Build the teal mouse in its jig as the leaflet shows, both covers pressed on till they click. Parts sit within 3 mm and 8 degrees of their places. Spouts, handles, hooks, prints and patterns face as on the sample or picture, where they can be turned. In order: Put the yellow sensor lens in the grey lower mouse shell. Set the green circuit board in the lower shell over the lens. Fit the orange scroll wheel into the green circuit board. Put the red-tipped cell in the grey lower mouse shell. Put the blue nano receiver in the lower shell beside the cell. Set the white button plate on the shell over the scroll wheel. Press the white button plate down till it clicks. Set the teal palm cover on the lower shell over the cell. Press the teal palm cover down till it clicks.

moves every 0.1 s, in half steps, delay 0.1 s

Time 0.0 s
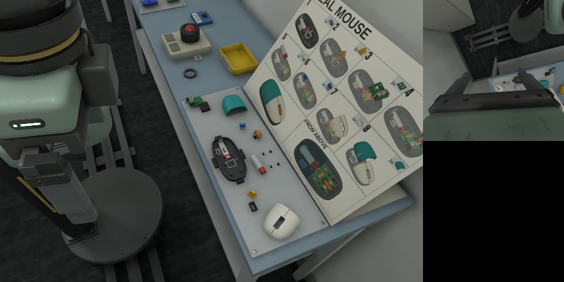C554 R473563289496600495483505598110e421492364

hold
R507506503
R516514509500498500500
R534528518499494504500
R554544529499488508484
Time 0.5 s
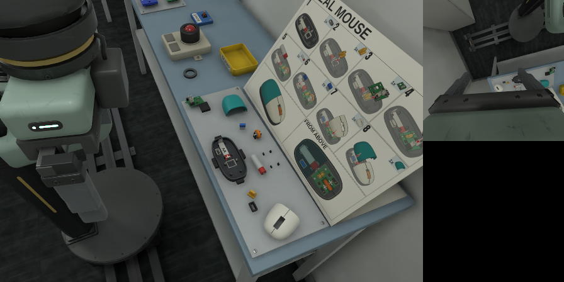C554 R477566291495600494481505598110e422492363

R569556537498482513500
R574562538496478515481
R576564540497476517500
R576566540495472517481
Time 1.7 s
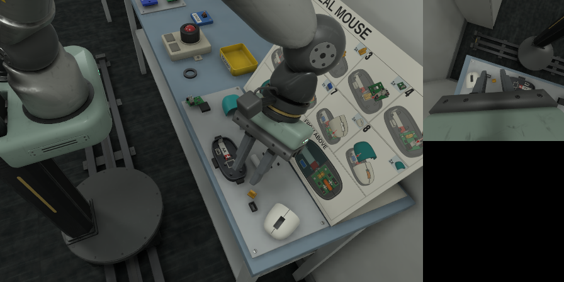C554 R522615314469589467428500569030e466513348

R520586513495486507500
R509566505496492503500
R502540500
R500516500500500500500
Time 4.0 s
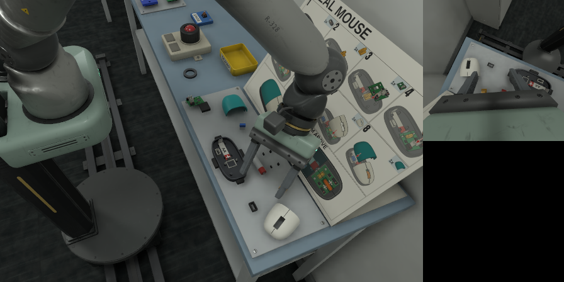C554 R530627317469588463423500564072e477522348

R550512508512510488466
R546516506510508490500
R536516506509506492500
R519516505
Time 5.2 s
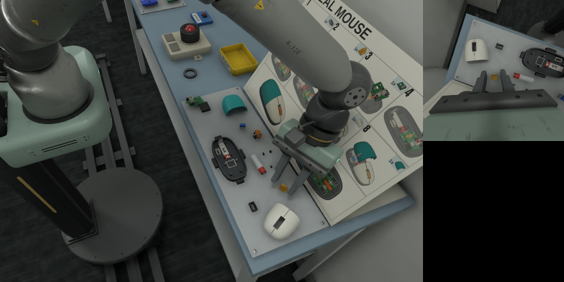C554 R541633319474593473428500569030e482529345

R500522500
R500520498
R500512500
R500504500
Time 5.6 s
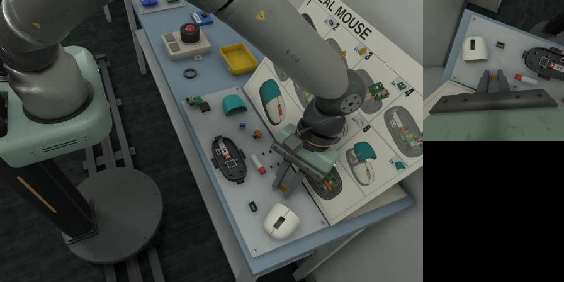C554 R541637319474593473427500568018e483531344

hold
R500500500500500500490
hold
hold
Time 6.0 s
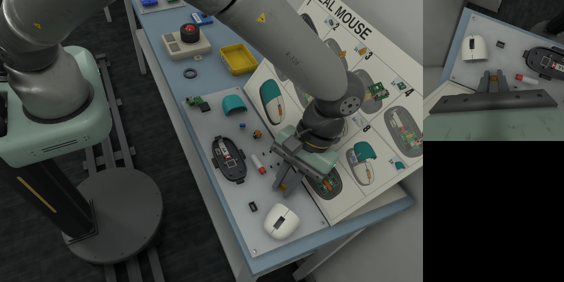C554 R541637319474593473427500568011e483531344

hold
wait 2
R500490500
R496478501500498500500
R485476507500486500500
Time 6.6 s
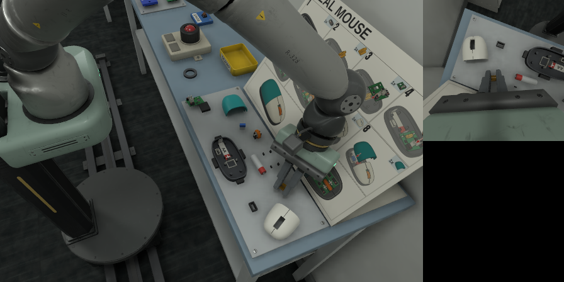C554 R541635319475593473426500568011e482529344

R472480515500472500500
R465480520500456500500
R459484523500442500500
R459488523500436500500
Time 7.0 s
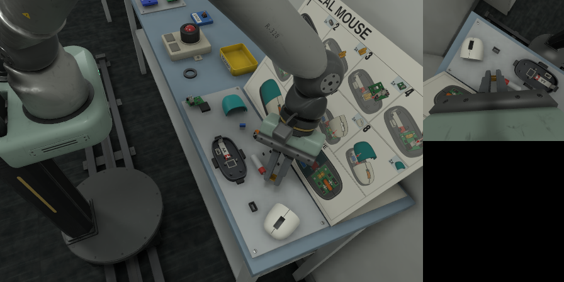C554 R534631323485593466409500541011e473519347

R459492523500436500500
R462494525500436500500
R460494525500436500500
R458498526500440500500e448464507
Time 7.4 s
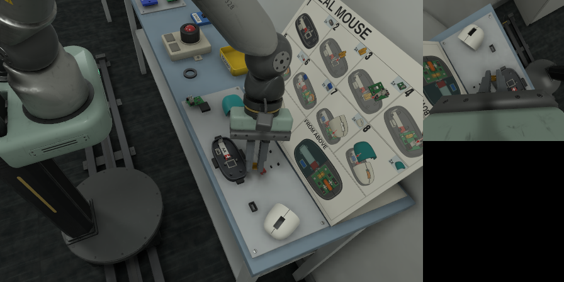C554 R525629329503593462400500492011e461508351

R458502526500448500500
R467508520500466502500
R478514514500482502500
R491514506
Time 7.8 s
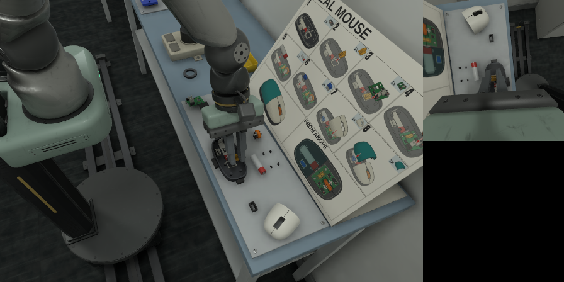C554 R517631333513593465407500464011e455504353

R496512503
R500510500
R500508500
R500506500
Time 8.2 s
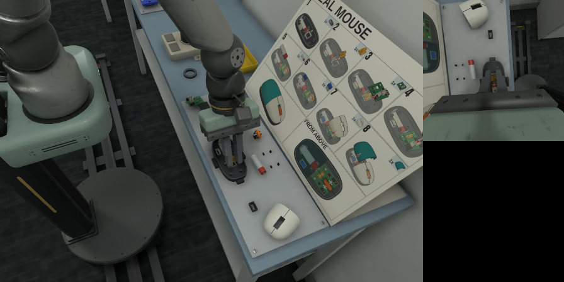C554 R517633333513593465407500464011e456505353

hold
hold
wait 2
R500504500
R502508500
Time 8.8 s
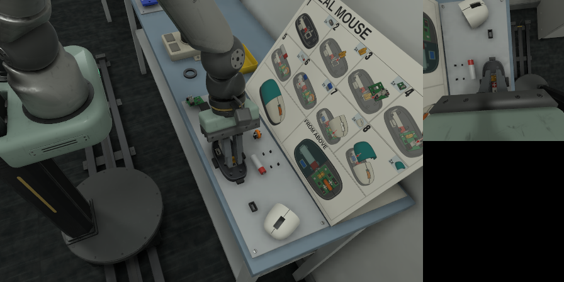C554 R517634333513593465407500464011e457505353

R502510500
R500510500
R498510500
R500508500
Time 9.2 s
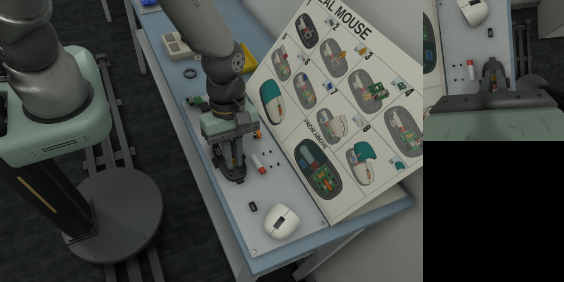C554 R517636333513593465407500464011e459507352

hold
hold
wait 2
R500500500500500498509
hold
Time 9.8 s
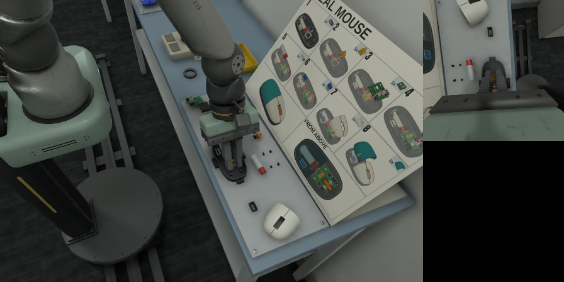C554 R517636333513593465407500464011e459507352

hold
R500500500
R500494500
R500482500
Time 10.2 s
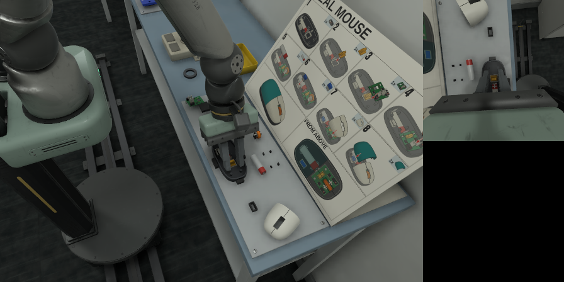C554 R517636333514593465407500464020e459506353

R495476509502504500500
R488476522502512500500
R478478538499524496500
R469480554499542494500
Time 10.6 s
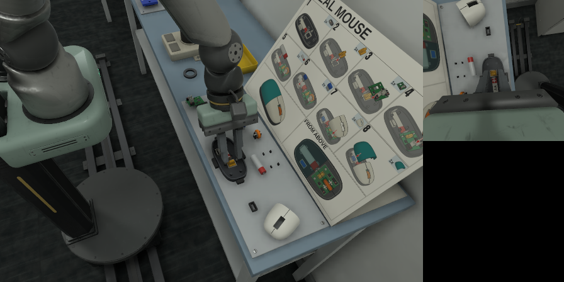C554 R515631338512593464404502473020e455503356

R464484561499554492500
R464490561498560490500
R464492559497562492504
R467492556495562493500
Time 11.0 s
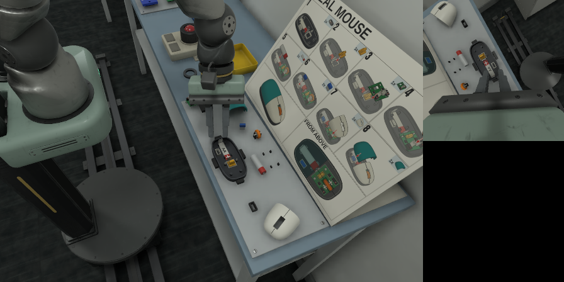C554 R507628352501591459402509517024e454501365

R469494556495562493504
R467496556495562493500e511506518
R468496558493562493505
R468496560493562495500
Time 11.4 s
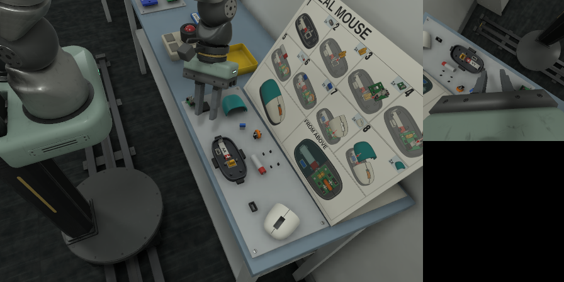C554 R500627364486590458422516560033e456502370

R467498567491560495500
R463500569491560497500
R467502567493550497500
R473506553496534499500
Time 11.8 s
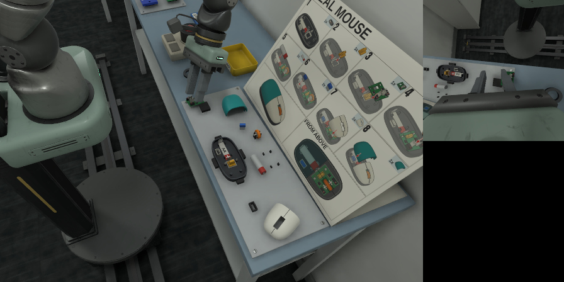C554 R492626380471588462454523586033e460504376

R482510536498518500500
R491514518
R497514507500502500500
R500512500
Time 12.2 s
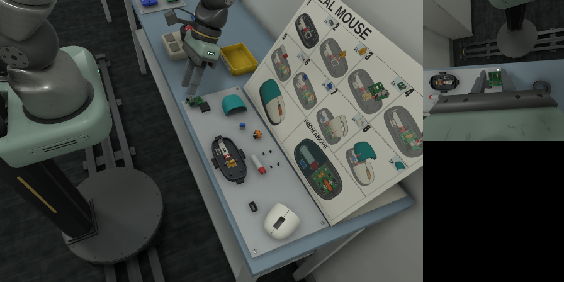C554 R490629385468587463462524589033e462505378

R502508500
hold
R500500500
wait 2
R500510498498498498500
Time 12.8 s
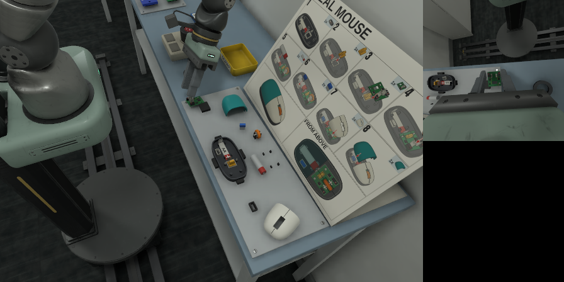C554 R490630385468587463462524589033e463506379

R501518496496498499488
R501520496
R501520496
R502512498500500498500
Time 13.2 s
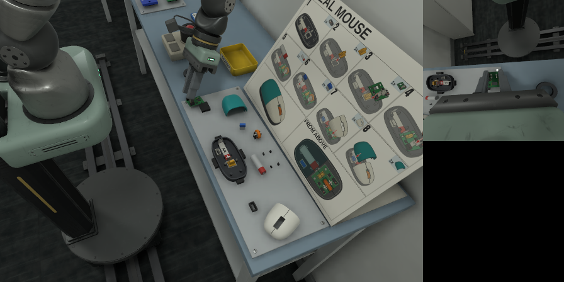C554 R490634384469587461461526589021e466508379

hold
hold
R500500500500500500489
hold
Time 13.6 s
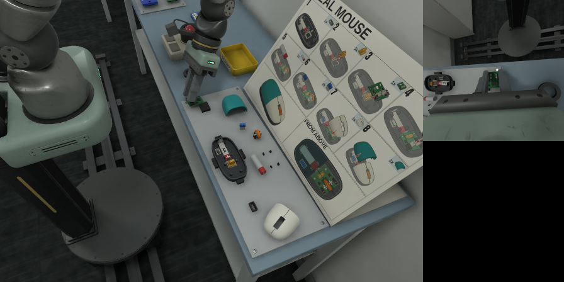C554 R490635384469587461462526589015e466508380

hold
hold
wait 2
R500488498
R501478494500498500500
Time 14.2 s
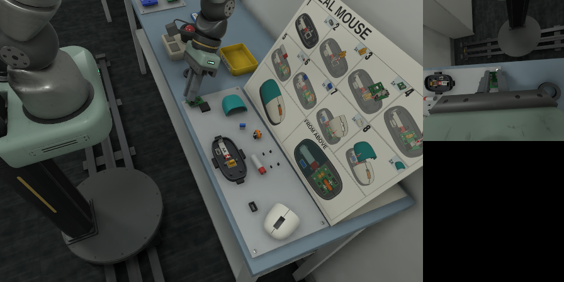C554 R490634384469587461462526589015e466508379

R510476478502490502500
R519480460503478504500
R530484442505460503500e483488471
R537486431507446505500
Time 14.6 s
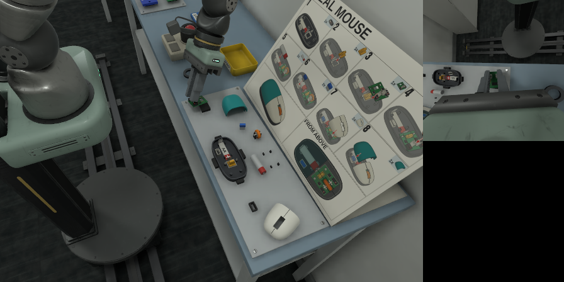C554 R494629375475587458446523581015e461505375

R538488426507440507500
R537490431507436507500
R535492435506434509500
R534494437504436510500
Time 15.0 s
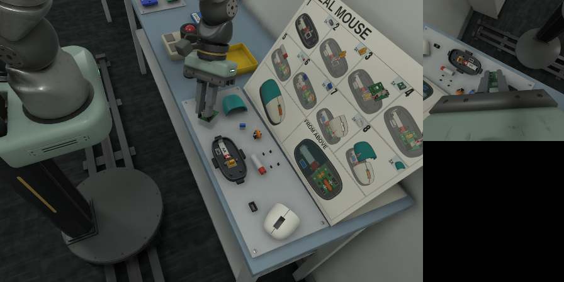C554 R502627360491589455413515547015e456502369

R536494439504436510500
R536496439504436510500
R538496437502436510500
R539498432500436510500
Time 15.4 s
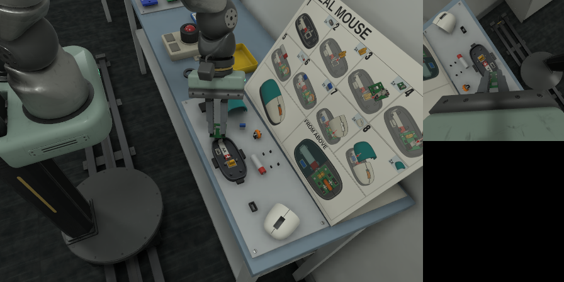C554 R511626344507590457400505494015e453501364

R539500432497442509500
R537504435497452507500
R528508450499470504500
R517512469498486502500
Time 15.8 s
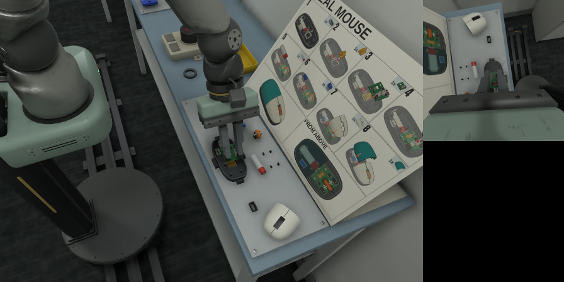C554 R517627332515590459406501466015e453502357

R508512486
R502510498e508506488
R500510502e507506491
R500510500
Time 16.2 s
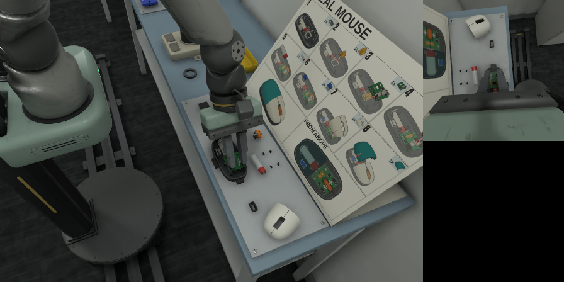C554 R518629330516590459407500464015e455504355

hold
hold
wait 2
R500502500
R500506500
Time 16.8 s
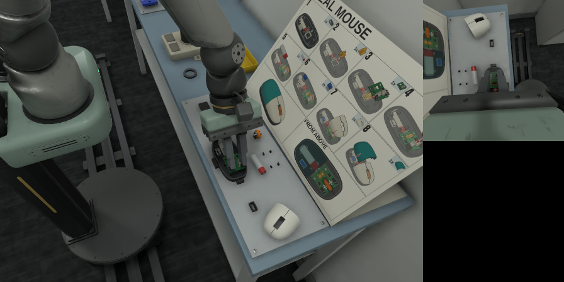C554 R519630330516590459407500464015e456504355

R500510500
R500510500
R500508500
R500508500
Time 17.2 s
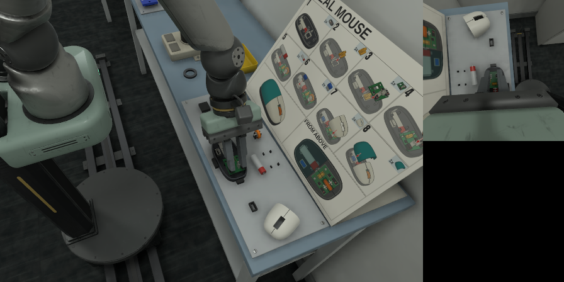C554 R519632330516590459407500464015e457505354

R500508500
R500508500
hold
hold
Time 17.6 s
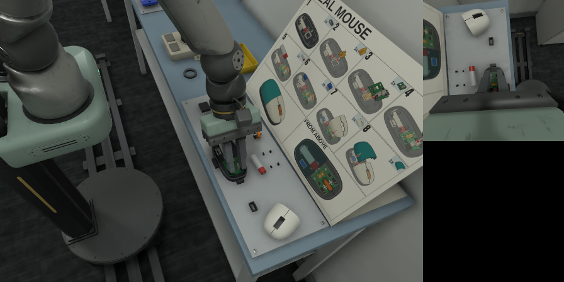C554 R518634330516590459407500464015e458506354

R500502500500500500510
R500502500500500500509
hold
hold
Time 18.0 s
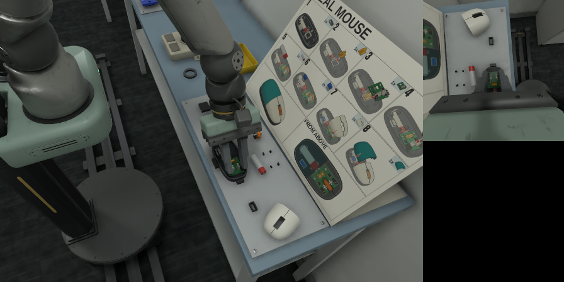C554 R518634330516590459407500464024e459506354

R500496500
R500488502
R503478506
R514474524
R529474548498500500500
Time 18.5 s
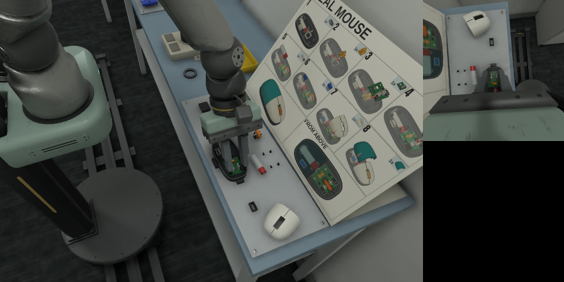C554 R519630331516590459407500464024e456504356

R543476572496500499500
R551482584495500497500
R546494579496500499500
R536504565496500499500
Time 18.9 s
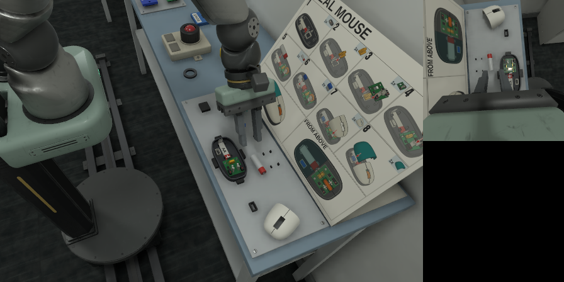C554 R529626347517588456407500464024e462506362

R523510537
R509514515
R502514502
R500512500
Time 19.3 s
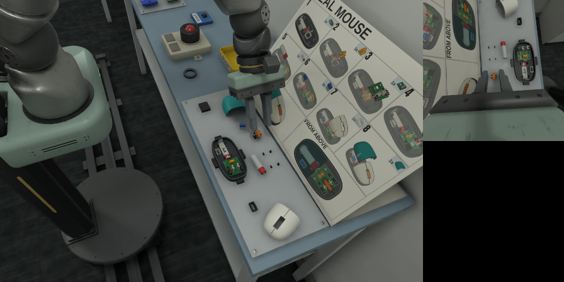C554 R533629354517588455407500464024e466509364

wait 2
R500500500
hold
R500502500
R500510500
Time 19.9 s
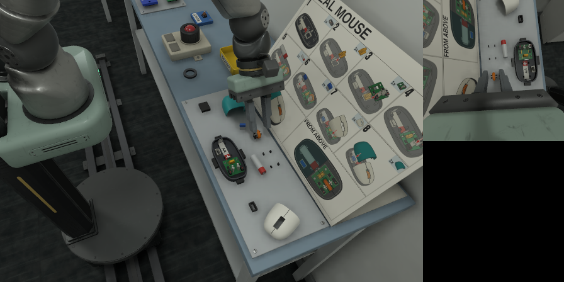C554 R533629354518588455407500464024e467509364

R500518500500502500489
R502522500
R502520500
R500512500
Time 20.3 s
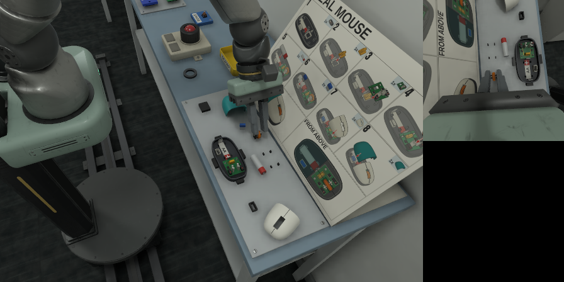C554 R533633354517588455406500465013e470511364

hold
hold
R500500500500500500487
hold
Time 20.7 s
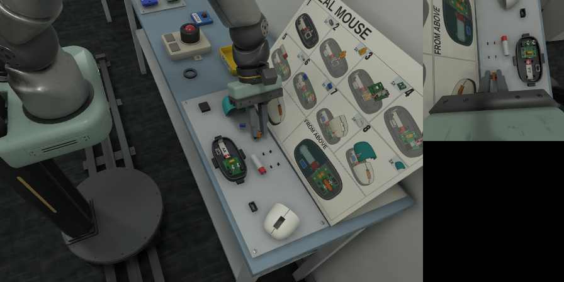C554 R533634354517588455406500465006e470512364

hold
hold
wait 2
R500488500
R497476496
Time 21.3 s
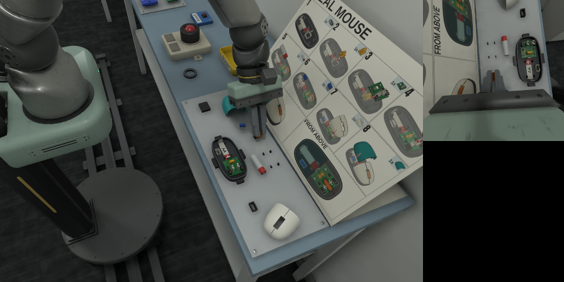C554 R533633354517588455406500465006e469511364

R488466478
R476466455
R462470436e451472474
R454476423
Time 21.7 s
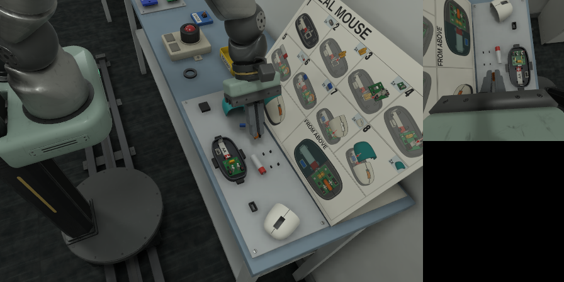C554 R527626343517588455406500465006e461506361

R454486421
R460496432500498502500
R474508454
R486514476500500500500
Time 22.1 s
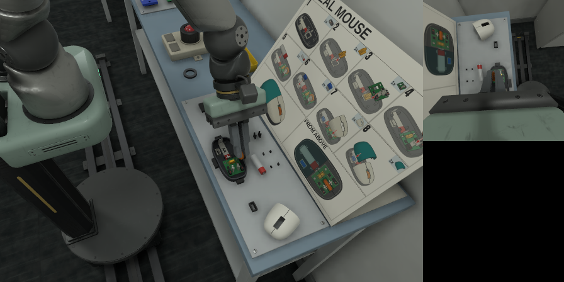C554 R519625331517588455407500464006e453502357

R494516491
R497512496
R500508500
R500506502
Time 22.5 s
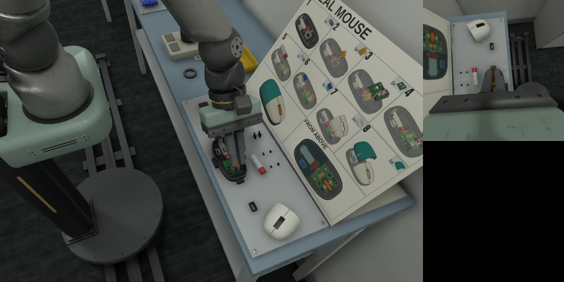C554 R518628330517588455407500464006e455503357

hold
R500502500
hold
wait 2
R500504500
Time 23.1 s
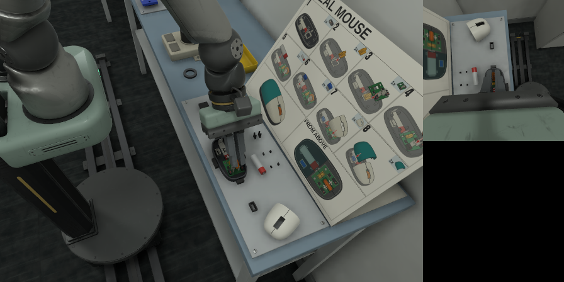C554 R518628330517588455407500464006e455504357

R500508500
R500510500
R500510500
R500510500
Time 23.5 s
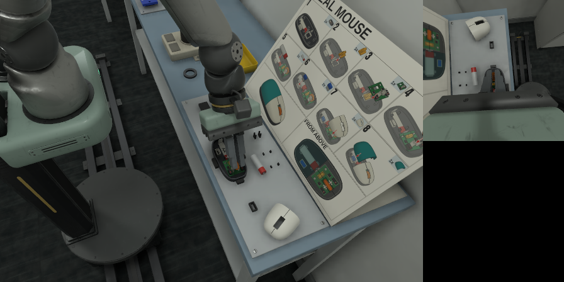C554 R518630330517588455407500464006e457505356

R500508500
hold
R500502500
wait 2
R500502500500500500510
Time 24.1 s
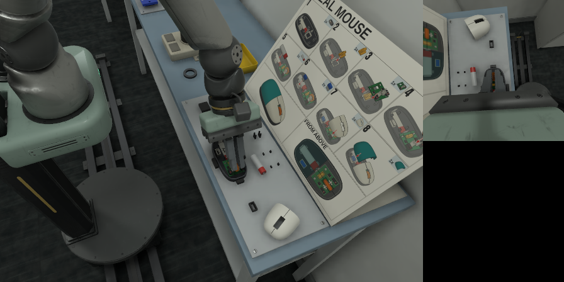C554 R519631330517588455407500464006e458505356

R500502500500500500509
hold
hold
R500492500
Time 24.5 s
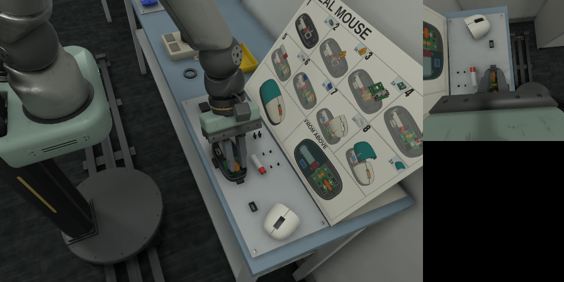C554 R519632330517588455407500464015e458505356

R502482502
R514476508500498500500
R534476518500496500500
R547488526500494500500
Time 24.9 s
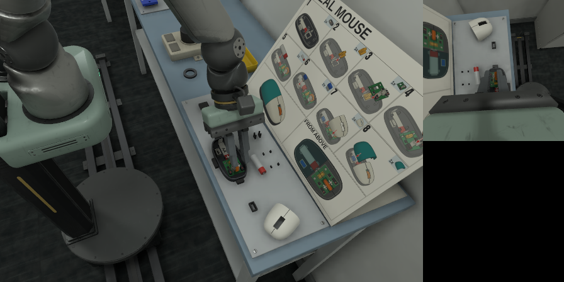C554 R522627332518588455407500463015e456504357

R554510529500492500500
R543522523498494498515
R520524511
R504518501500500500500
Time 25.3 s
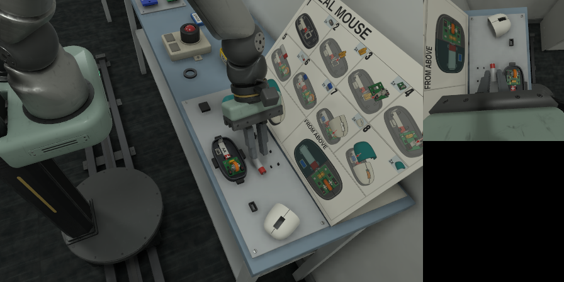C554 R531631336520587455409500459030e463508357

R500514500
R500508500
hold
R500500500
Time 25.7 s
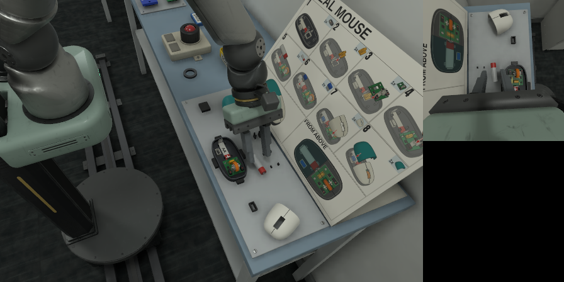C554 R531632336520587456409500459030e465509357

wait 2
R500504498500498500500
R500510498500496500490
R498516500500494500500
R498518500
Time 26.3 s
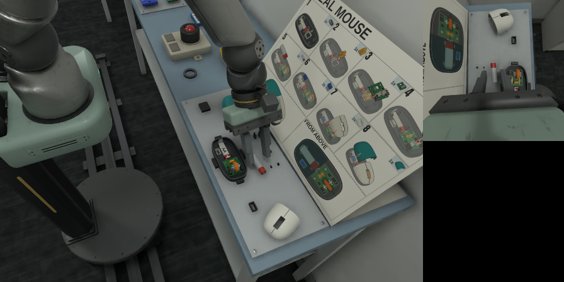C554 R531634336521587456410500457020e466510357

R500516500
R502512500
R500506500
R500502500
